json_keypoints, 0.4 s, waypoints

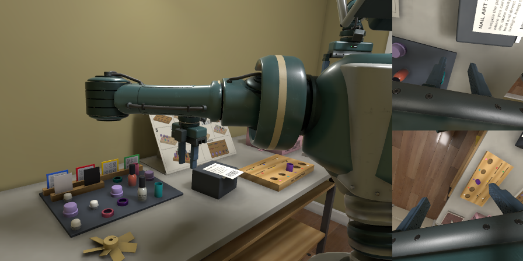R 411 -69 379, 0 0 -100, 0 100 0, 110. L 316 401 110, 2 0 -100, -63 -77 -1, 41. Base. Camera -482 317 414, 97 8 -24, 9 -99 5
{"right": {"points": [410.9, -68.8, 498.7, 410.9, -133.6, 378.7, 410.9, -3.6, 378.8]}, "left": {"points": [313.8, 401.5, 230.1, 296.3, 377.7, 109.8, 335.1, 425.0, 110.4]}, "base": [0.0, 0.0, 0.000]}

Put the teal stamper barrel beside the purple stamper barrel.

{"right": {"points": [410.6, -68.4, 498.6, 410.7, -133.4, 378.5, 410.7, -3.4, 378.6]}, "left": {"points": [263.6, 489.5, 195.4, 245.0, 466.5, 75.2, 283.8, 513.8, 75.7]}}
